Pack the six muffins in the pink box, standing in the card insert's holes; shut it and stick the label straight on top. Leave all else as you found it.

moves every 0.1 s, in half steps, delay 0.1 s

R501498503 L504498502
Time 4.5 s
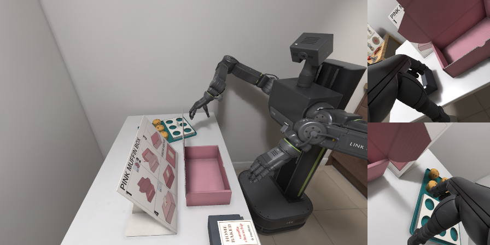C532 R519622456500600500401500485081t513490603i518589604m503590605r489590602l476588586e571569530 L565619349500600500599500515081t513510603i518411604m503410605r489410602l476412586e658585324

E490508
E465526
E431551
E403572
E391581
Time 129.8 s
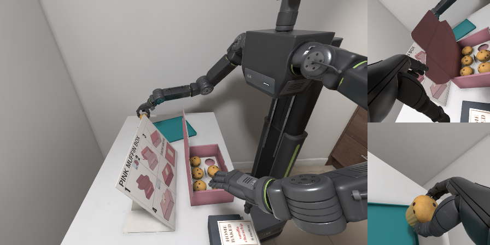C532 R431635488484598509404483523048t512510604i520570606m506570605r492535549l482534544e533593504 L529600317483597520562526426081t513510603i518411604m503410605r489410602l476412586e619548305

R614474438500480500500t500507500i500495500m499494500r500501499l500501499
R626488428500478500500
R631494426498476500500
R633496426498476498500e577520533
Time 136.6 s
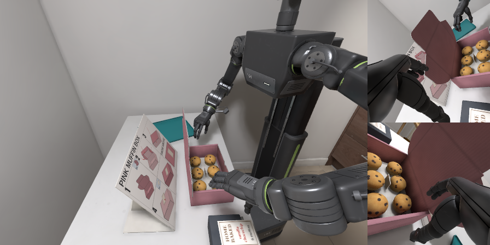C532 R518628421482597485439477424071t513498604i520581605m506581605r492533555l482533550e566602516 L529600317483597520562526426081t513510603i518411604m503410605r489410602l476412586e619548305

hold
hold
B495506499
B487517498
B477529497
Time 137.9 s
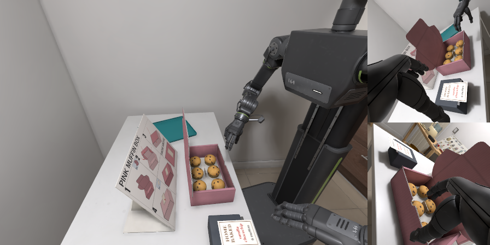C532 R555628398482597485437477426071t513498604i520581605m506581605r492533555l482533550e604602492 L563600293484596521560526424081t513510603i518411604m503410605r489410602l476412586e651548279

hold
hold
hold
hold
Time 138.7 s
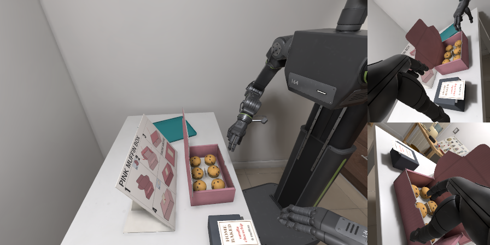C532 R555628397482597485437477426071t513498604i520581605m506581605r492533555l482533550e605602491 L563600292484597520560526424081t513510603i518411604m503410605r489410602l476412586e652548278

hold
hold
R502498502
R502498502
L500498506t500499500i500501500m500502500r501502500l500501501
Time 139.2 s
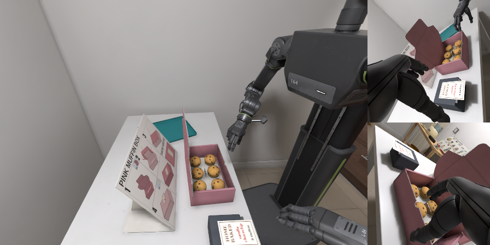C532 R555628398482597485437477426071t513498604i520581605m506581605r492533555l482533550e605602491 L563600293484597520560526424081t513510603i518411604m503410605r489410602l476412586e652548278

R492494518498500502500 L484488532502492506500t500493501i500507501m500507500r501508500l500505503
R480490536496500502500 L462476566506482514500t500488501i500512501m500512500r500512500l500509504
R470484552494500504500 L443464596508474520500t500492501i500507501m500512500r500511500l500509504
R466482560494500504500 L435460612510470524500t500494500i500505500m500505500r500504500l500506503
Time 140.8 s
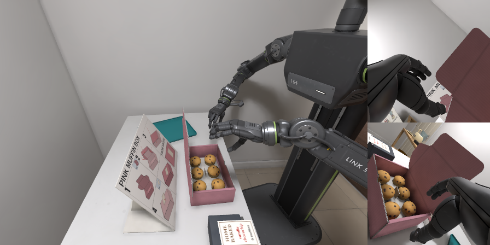C532 R535619429476593473440464429071t513498604i520581605m506581605r492533555l482533550e598572521 L524579351434574513570566473058t513496605i518426606m503426605r489425602l477423591e626592305

R466482560494500504500 L462472572512462528500
R466480558494500504500 L466476566512462528500
R466482558494500504500 L468476562512462528500e481556668
R466482558494500504500 L468478558512462528500e483538658
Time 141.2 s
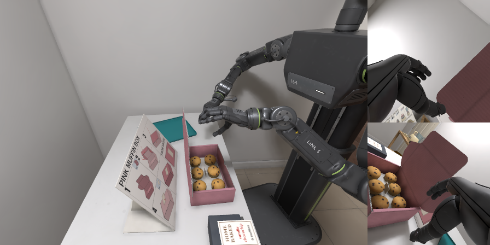C532 R529616439474592470441461430071t513498604i520581605m506581605r492533555l482533550e595560525 L517574363422563503562578491058t513496605i518426606m503425605r489425602l477423591e621605331

R474484544 L476482546510470522500e489522620
R486490526496500502500 Le494510572
L498494510502492508500
L502498500
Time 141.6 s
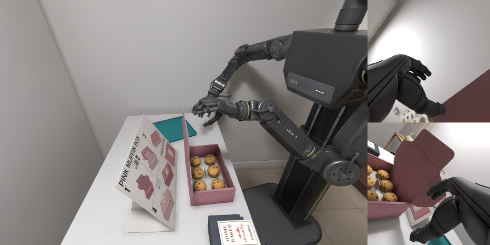C532 R524614446473591467441458431071t513498604i520581605m506581605r492533555l482533550e594553527 L512571370416554493554584504058t513496605i518426606m503425605r489425602l477423591e619608346

hold
L502500500500500500500
hold
L502498500
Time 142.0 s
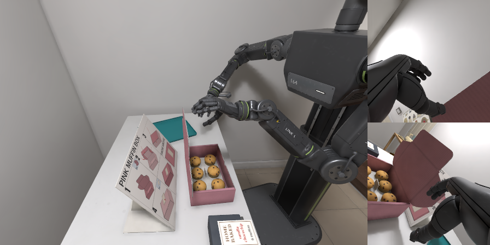C532 R524614445473590467441457431071t513498604i520581605m506581605r492533555l482533550e594553527 L512571370415553493553585505058t513496605i518426606m503425605r489425602l477423591e619608347

R504498496
hold
R504496496
hold
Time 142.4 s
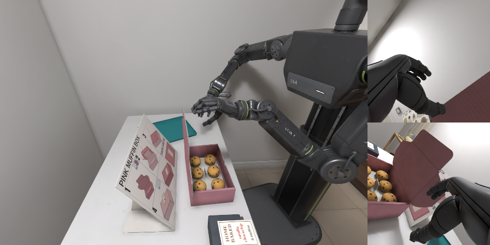C532 R524614445473590467441457431071t513498604i520581605m506581605r492533555l482533550e594553527 L512571370416553493553585505058t513496605i518426606m503425605r489425602l477423591e619608347

hold
R504498498
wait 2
Rt500499500i500502500m499500500r500500501
Rt500496500i499505500m499503500r499499513l501498505
Rt500494500i498507499m498506500r498508534l500501524
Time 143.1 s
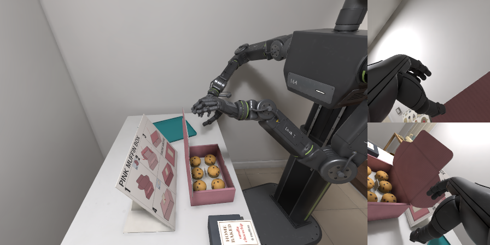C532 R525613445473590467441457431072t513497604i520582605m505581605r492533556l482533550e594553527 L512571370416553493553585505058t513496605i518426606m503425605r489425602l477423591e619608347

Rt500493499i498506499m498507500r496538544l497523539
Rm499506500r498551532l493548532
Rr499545512l495550512
Rm500501500r501522500l497530497
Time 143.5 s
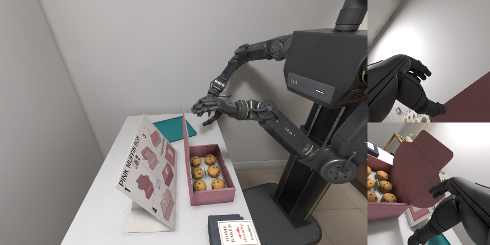C532 R525613445473590467441457431081t513490603i518589604m504589605r488573604l478565593e594553527 L512571370416553493553585505058t513496605i518426606m503425605r489425602l477423591e619608347

Rr501511498l500513495
R502498500498502500500t500508501i500497501m500497500r501499499l500499501 L496502504500500496500
R496498500490506496500t500510501i500491501m500491500r500491499l500494503 L474510522502500484500e454482492
R490498500478512494500i500489501m500488500r500488500l500492503 L450522542502500470500e420466486
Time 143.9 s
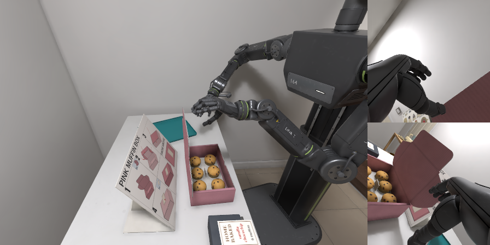C532 R525613445473590467441457432081t513494604i518587605m504588605r490586602l477583588e594554527 L512571370416554493554584505058t513496605i518426606m503425605r489425602l477423591e618607347

R484496500470516492500t500506500i500490500m500489500r500495500l500497501 L436540546502500464500e406456475
R484498500466518490500t500506500i500496500m500495500r500496500l500498501 L438556540502500468500e418454472
R484496500466518490500t500504501i500499500m499500500 L450564524502500478500e442462464
R486496498466520490500t500507501i500498500m500499500 L462568508502500488500e468476470
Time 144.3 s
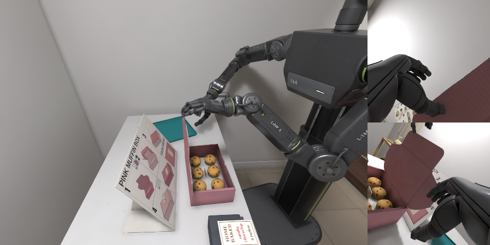C532 R522613445474585455433451444061t513502604i518576605m504576605r490576602l477577591e596558526 L502579378427568493568573506058t513496605i518426606m503425605r489425602l477423591e604601343

R486496498466520490500t500501500i500498500m500498500 L470570498e488490484
R486498498466520490500 L480566496500500500500e504502498
R484498500466520490500 L506548500500500510500
R484498500466520490500 L530530502498500520500
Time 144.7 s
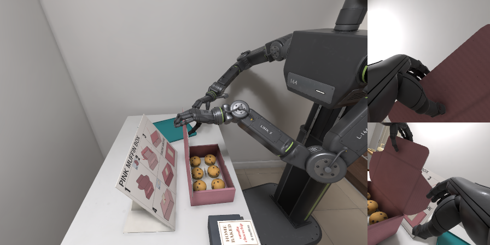C532 R519612444474577442425446462058t513505605i518575605m503575605r490575602l477576591e599565524 L497590378429570493570571506058t513496605i518426606m503425605r489425602l477423591e604600341

R484496500466520490500 L542514502498500532500e554528496
R486496498466518490500 L540508500498500540500e548522488
R484498498466518490500 L530508500496500546500e536514484
R482500498466518490500 L522510500496500548500l501502501e524508484
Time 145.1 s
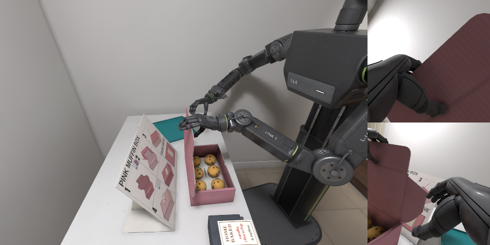C532 R516612444471566431418445482058t513504604i518575605m503575605r490575602l477576591e602572522 L502592378418557492556582505058t513496605i518426606m503425605r489425602l477422591e612604340

R482500498468520490500 L518512500496502550500r500502500l500499500e516504488
R484498498468520490500 L516514500498502550500t500496500i500501500m500501500r500505500e506500490
R486498498466520490500 L516516500498502550500l500501500
R484500498466520490500 L516516500498502550500l500499500
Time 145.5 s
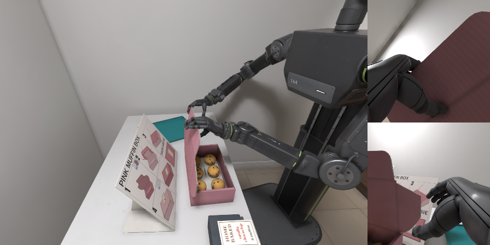C532 R513611444467554423414449501058t513504604i518575605m503575605r490575602l477576591e605579517 L505592378406533491532595502057t513496605i518426606m503426605r490428602l477417589e614604338

R484500498466520488500 L518522500498500550500t500498500l500498499
R482500498466520488500 L522532502498502548500t501500500i500501500l499497499
R482500498466520490500 L524544502498502536500t500501500i500501500l499499499
R482500496466518490500 L524556502498502522500l499500500
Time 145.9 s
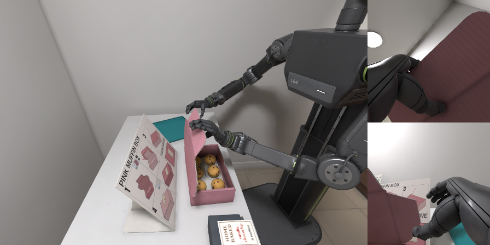C532 R510611443462541417412457519058t513504604i518575605m503575605r490575602l477576591e609587511 L508594379401507490507600500057t513494605i518423605m503426605r490430602l476412586e611603337

R482498496466518490500 L520562500t500502500m500499500r500495500l500512506
R484498496466518490500 L516562500i500503501l500513506
R486498496466520490500 L516556500l501513505e506508524
R486498496466520490500 L524546500i500501500l501510503e514510520
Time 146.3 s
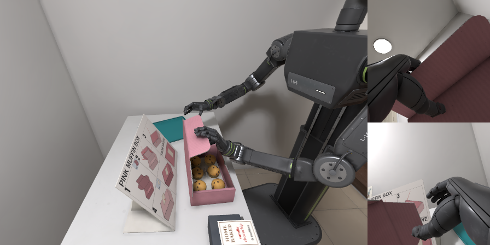C532 R507611443455527415412468536058t513504604i518575605m503575605r490575602l477576591e612595503 L511604379400500491500600499058t513496605i518426606m503426605r489426602l476420590e611604339

R486498496466520490500 L544524502l501509503e534516502
R486498496466520490500 L566502504i500499500l501506502
R486500494466520490500 L584478505i500499500l501505501
R486498494466520490500 L594460507l501502500
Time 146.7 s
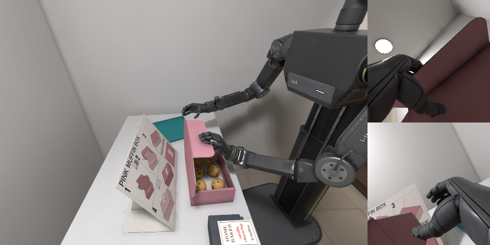C532 R504610443447514416416481550058t513504604i518575605m503575605r490575602l477576591e616603491 L518608380400501491501600499058t513496605i518426606m503425605r489425602l477429593e618606338

R486498496466520490500 L598446507502500502500l501501500
R486498496470518490500 L594444507l500497499
R492498496478512492500 L568458502l500496499
R496500498 Ll499494499
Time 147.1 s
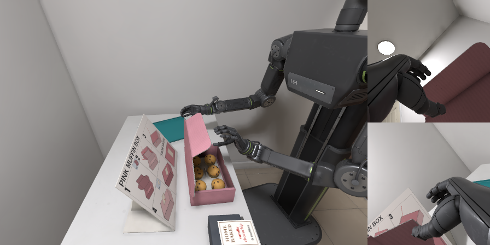C532 R501609442439502421421497561058t513504604i518575605m503575605r490575602l477576591e619609475 L533600381400501491501600500058t513496605i518425606m503425605r489425602l478429592e630608332

hold
R500500500500502500500 L504496500
hold
hold
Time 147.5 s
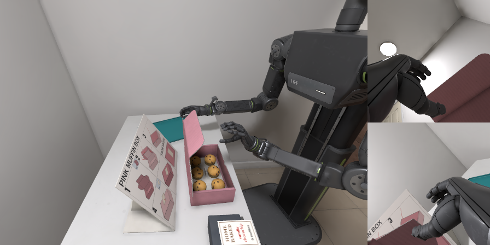C532 R500610442438501422422500562058t513504604i518575605m503575605r490575602l477576591e619610473 L535598381400500491500600500058t513496605i518425606m503425605r489425602l477425592e631608332

hold
L502498500
hold
L500500498
hold
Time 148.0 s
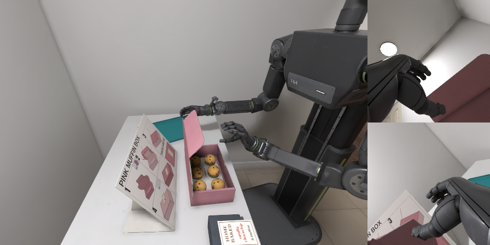C532 R500610442437501422422499563058t513504604i518575605m503575605r490575602l477576591e619610472 L535598381400500491500600500058t513496605i518425606m503425605r489425602l477425592e631608332

hold
hold
hold
L498496488512506496500
L494494474526510492500
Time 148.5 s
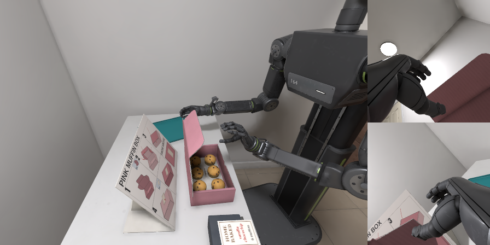C532 R500610442437501422422499563058t513504604i518575605m503575605r490575602l477576591e619610472 L535598381400501492500600501058t513496605i518425606m503425605r489425602l477425592e631608331

L492492462536514488500
L492492458540516486500
L492490458542518486500
L490490460542518486500
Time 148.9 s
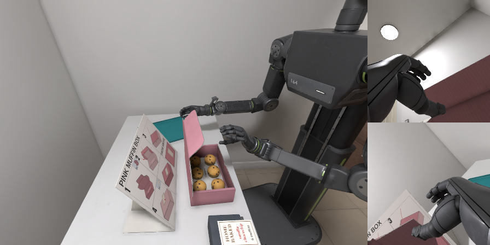C532 R500610442437501422422499563058t513504604i518575605m503575605r490575602l477576591e619610473 L534597375400509502509597522058t513496605i518425606m503425605r489425602l477425592e633606327

L490492460542516488500
L490492460540516488500
L490492458540516486500
L490492458540516486500
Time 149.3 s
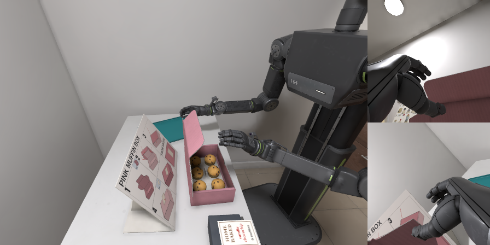C532 R500610442437501422422499563058t513504604i518575605m503575605r490575602l477576591e619610473 L532596369402514514519589543058t513496605i518425606m503425605r489425602l477425592e634605322

L488494456542516486500
L488496456542516488500
L484500452542516486500
L482502450540516486500
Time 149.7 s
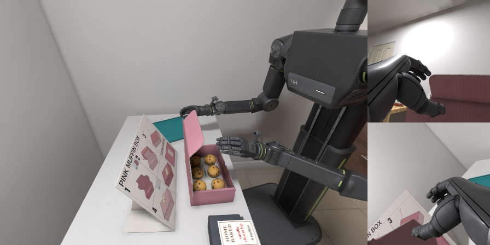C532 R500610442437501422422499563058t513504604i518575605m503575605r490575602l477576591e619610473 L529596362405517527530574560058t513496605i518425606m503425605r489425602l477425592e636602317

L478508446540516486500
L476510442540516486500
L474516438540516486500
L470520434540516486500
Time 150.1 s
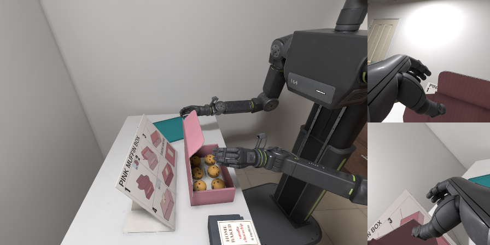C532 R500610442437501422422499563058t513504604i518575605m503575605r490575602l477576591e619610472 L525598353410516540542556571058t513496605i518425606m503425605r489425602l477425592e636599311

L466522434540518488500e514506510
L462524432542516488500e534548578
L464530428542516486500e535568622
L468536424540514484500e515558614
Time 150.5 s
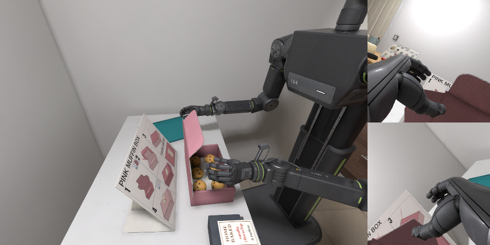C532 R500610442437501422422499563058t513504604i518575605m503575605r490575602l477576591e619610473 L519601343416511552553535577058t513496605i518425606m503425605r489425602l477425592e639603318

L470538422540514484500
L468536424540516486500
L466534424542516486500
L466532430538514486500
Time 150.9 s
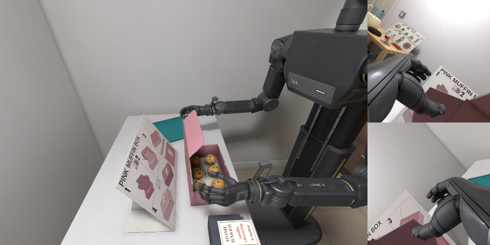C532 R500610442437501422422499563058t513504604i518575605m503575605r490575602l477576591e619610472 L514607330422505562562512577058t513496605i518425606m503425605r489425602l477425592e636607327

L476522450528510490500
L488510472
L498502490
hold
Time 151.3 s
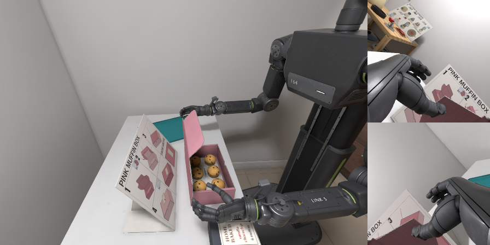C532 R500610442437501422422499563058t513504604i518575605m503575605r490575602l477576591e619610472 L510610324425500566566500575058t513496605i518425606m503425605r489425602l477425592e632605323

hold
hold
hold
Re496496516
hold
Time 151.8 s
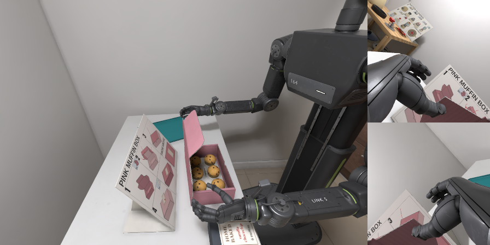C532 R500610442437501422422499563058t513504604i518575605m503575605r490575602l477576591e619610473 L510610324425500566566500575058t513496605i518425606m503425605r489425602l477425592e632605323

Re494494524
hold
Re496496518
hold
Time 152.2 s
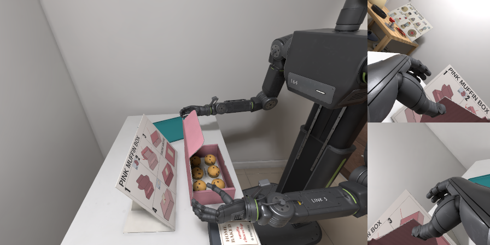C532 R500610442437501422422499563058t513504604i518575605m503575605r490575602l477576591e619609476 L510610324425500566566500575058t513496605i518425606m503425605r489425602l477425592e632605323

hold
Re496496514
hold
hold
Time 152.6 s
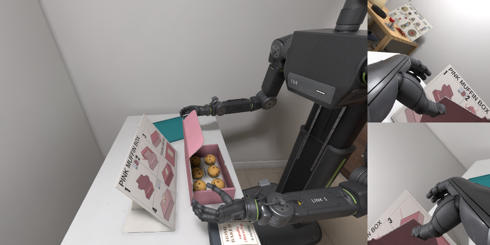C532 R500610442437501422422499563058t513504604i518575605m503575605r490575602l477576591e618609478 L510610324425500566566500575058t513496605i518425606m503425605r489425602l477425592e632605323

Re494494516
hold
Re492492522
Re492492526
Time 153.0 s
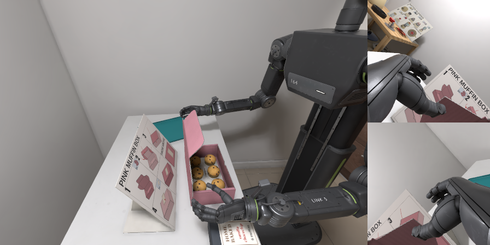C532 R500610442437501422422499563058t513504604i518575605m503575605r490575602l477576591e618608480 L510610324425500566566500575058t513496605i518425606m503425605r489425602l477425592e632605323

R496498490 L494498512
R482500464498500500500e466500504 L478498536e478498502
R472500440 L464498556e464496510
R468500426 L458500568e460498516
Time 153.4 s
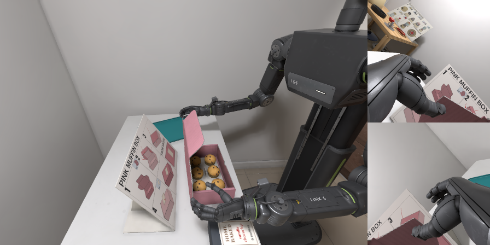C532 R499610439437500422422500563058t513504604i518575605m503575605r490575602l477576591e613608481 L509610327425500566566500575058t513496605i518425606m503425605r489425602l477425592e629605324

R472500426 L460500568e462502526
R478498428 L466500568e466504532
R486498438500504500500 L478498560498494498500
R498498454500514498500 L490498548498484498500
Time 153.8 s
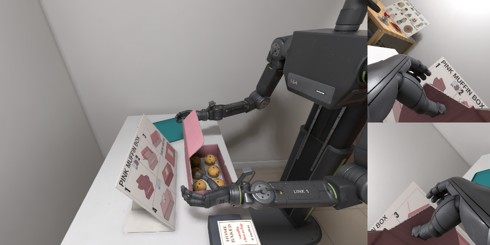C532 R494610427437500422422500563058t513504604i518575605m503575605r490575602l477576591e607609474 L502610338425500566566500575058t513496605i518425606m503425605r489425602l477425592e624605329

R510500472500526496500 L504498532500472496500e506516546
R518500486500536494500 L514500518500464494500e516520558
R522500492502542494500 L520500512500458494500e518520566
R522500494502546494500 L520500510500456494500
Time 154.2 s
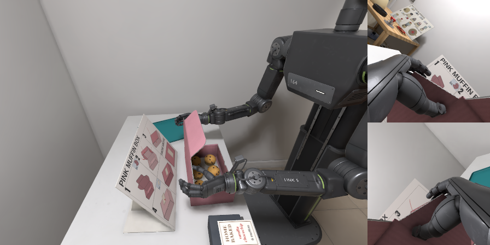C532 R495610422427502432432501573058t513504604i518575605m503575605r490575602l477578591e610611465 L501610342416503554554499584058t513496605i518425606m503425605r489425602l477423591e625608337

R520500494502546494500 L520500510500454494500
R518502494500546494500e512502420 L518500510500454494500e501510594
R520500492500542494500l500497501e504498442 L520500512500458494500e502506574
R528500484500532492500e500498466 L526502520500466492500e506504548
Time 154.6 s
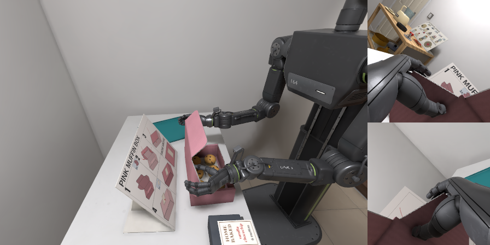C532 R497611423412506453453502588058t513504604i518575605m503575605r490575602l477579590e614612453 L504611342405506531531499595059t513496605i518425606m503425605r489425602l477422591e627610350

R536500476502522490500l500497501e502500486 L532500530500478490500
R544500466500512488500e504500500 L538500540502488488500
R546498464500504484500l499498501e504500506 L540496544502494486500l500502501
R546490464500500482500e504500510 L538488544504498484500e522504502
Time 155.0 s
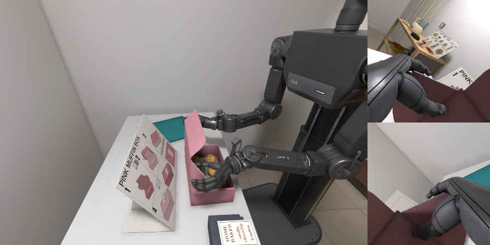C532 R502611419407511464464503593058t513504604i518575605m503575605r490575602l477578591e615612452 L509611347403512519519497598059t513496605i518425606m503425605r489425602l477423591e630611355

R538486472500500482500l500497501e500500508 L532484536502500484500e514502488
R526488482500500486500 L522486522502502488500
Rl501497501
Rl501497501
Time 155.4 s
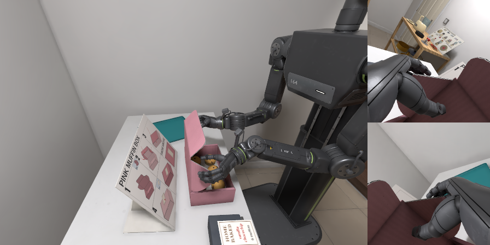C532 R508610415409520464465506593058t513504604i518575605m503575605r490575602l476576591e615612453 L513609352404520519518495598058t513496605i518425606m503425605r489425602l477423591e633611353

R502498500l501498501
L502498502
Rt500501500r500499500 Li500499500
Rt500506500i500496500m500495500r500495500l500501500 Lt500496500i500504500m500505500r500505500
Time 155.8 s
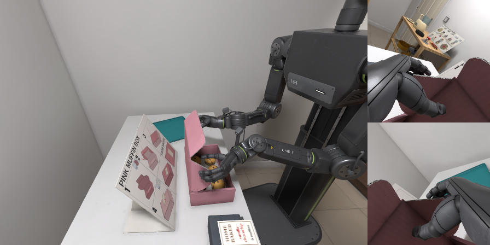C532 R508610415409521464464506593058t513504604i518575605m503575605r490575602l477574592e615612453 L514609352404521520519495598058t513496605i518425606m503425605r489425602l477423591e633611353

Rr500495500 Ll500501500
Rt500505500i500496500m500495500r500495500 Lt500496500m500505500l500501500
Rt500505500i500495500m500495500r500495500 Lt500496500i500504500m500505500r500505500l500499500
Rt500505500i500495500m500495500r500495500 Lt500496500i500504500m500505500r500505500
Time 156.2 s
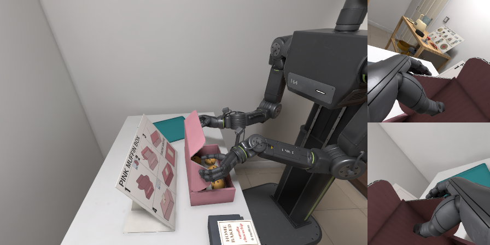C532 R508609415409520464464506593049t513509604i518571605m503570606r490570602l476576591e615612453 L514609352404520520519495598051t513493605i518429606m503430605r490429602l477424591e633611353

Ri500495500m500495500r500495500l501500500 Lt500496500i500505500m500505500r500505500
Rt500504500i500495500m500495500r500495500 Lt500496500i500505500m500505500r500505500l500502501
Rt500503500i500495500m500494500r500498500 Lt500496500i500505500m500505500r500500499l500499500
Rt500504500i500495500m500494500r500501500 Lt500496500i500506500m500500499r500499500
